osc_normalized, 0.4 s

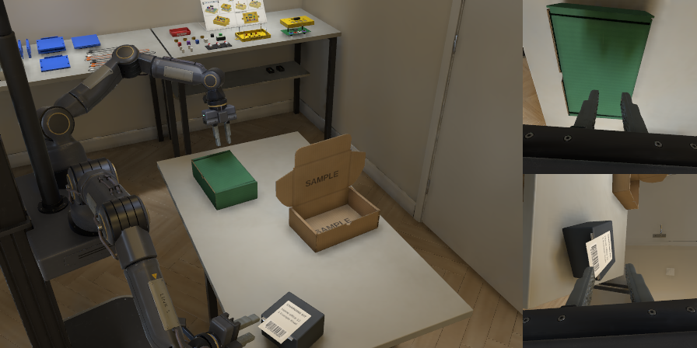R 222 -730 135, 91 21 -35, 34 8 94, 40. L 574 8 169, -4 -26 -97, 99 -13 0, 29. Base. Camera -185 -1424 1085, 45 70 -55, 84 -55 -2

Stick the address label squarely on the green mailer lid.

[0.008, -0.013, -0.011, 0.000, 0.000, 0.000, 0.27, 0.002, 0.002, -0.001, 0.000, 0.000, 0.000, 0.47, 0.000, 0.000, 0.000]
